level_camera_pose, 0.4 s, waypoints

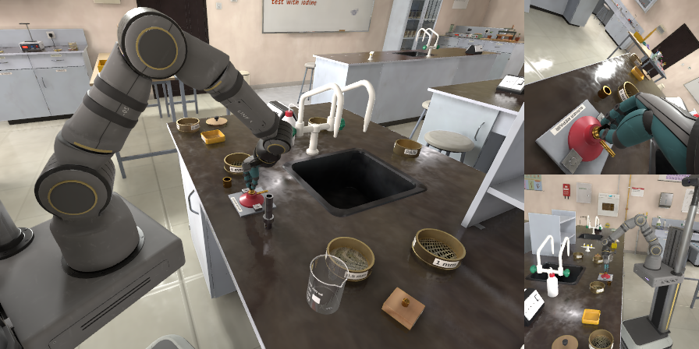R -21 441 667, 0 100 0, -47 0 88, 2, tips 13 32 104, 21 48 106, 5 45 105. Camera 503, 1 52 85, 100 -2 0
R495610417500600500453500588002t500500500i500500500m500500500

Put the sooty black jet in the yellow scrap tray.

R495605417500600500453500588000t501514495i497488495m500495497
